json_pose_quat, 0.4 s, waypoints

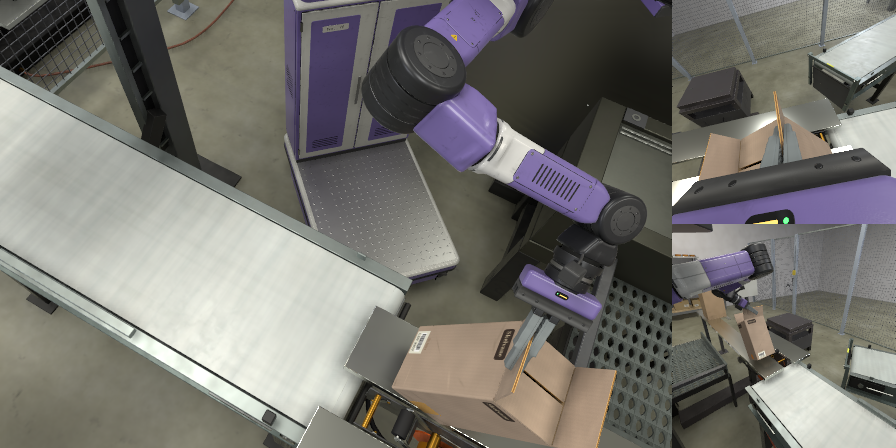R 867 -181 392, 53 -54 -66, -71 -70 0, 3. Camera 937 -554 1158, -43 20 -88, 29 96 8
{"arm": {"position": [0.867, -0.181, 0.392], "rotation": [0.159, 0.840, -0.350, 0.384], "gripper": 0.003}}

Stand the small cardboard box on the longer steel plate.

{"arm": {"position": [0.814, -0.232, 0.384], "rotation": [0.159, 0.840, -0.350, 0.383], "gripper": 0.000}}
